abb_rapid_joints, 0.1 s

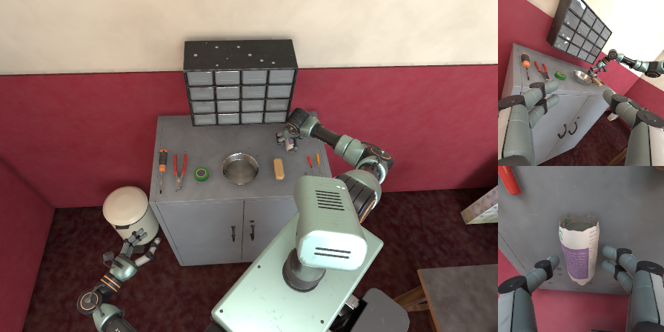R joints -6 58 89 -140 72 133, 442 -606 37, 20 -28 -94, 66 75 -8, 60, tips 0 -40 146, 12 38 147, -12 38 147. L joints 9 14 81 -78 83 -154, 501 100 144, 16 -99 -3, -88 -16 44, 62, tips 0 40 145, 12 -39 146, -12 -39 146. Torso joints 835. Camera 35 195 1167, 33 -43 -84, -76 -65 3
T_ROB_R: MoveAbsJ [-6.1,57.6,89.0,-139.6,71.5,133.4], vmax, fine, tool0;
T_ROB_R: g_MoveTo 60.4;
T_ROB_R: Set_thumb [0.0,-39.6,145.6];
T_ROB_R: Set_index [11.5,37.9,146.5];
T_ROB_R: Set_middle [-11.5,37.9,146.5];
T_ROB_L: MoveAbsJ [8.5,13.7,81.1,-77.9,82.7,-154.1], vmax, fine, tool0;
T_ROB_L: g_MoveTo 61.9;
T_ROB_L: Set_thumb [0.0,40.3,145.3];
T_ROB_L: Set_index [11.5,-38.7,146.4];
T_ROB_L: Set_middle [-11.5,-38.7,146.4];
Set_torso [835.1];

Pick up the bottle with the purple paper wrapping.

T_ROB_R: MoveAbsJ [-4.8,55.4,86.7,-141.4,70.9,131.5], vmax, fine, tool0;
T_ROB_R: g_MoveTo 60.7;
T_ROB_R: Set_thumb [0.0,-39.4,145.6];
T_ROB_R: Set_index [11.5,38.2,146.6];
T_ROB_R: Set_middle [-11.5,38.2,146.6];
T_ROB_L: g_MoveTo 62.0;
T_ROB_L: Set_thumb [0.0,40.3,145.4];
T_ROB_L: Set_index [11.5,-38.5,146.2];
T_ROB_L: Set_middle [-11.5,-38.5,146.2];
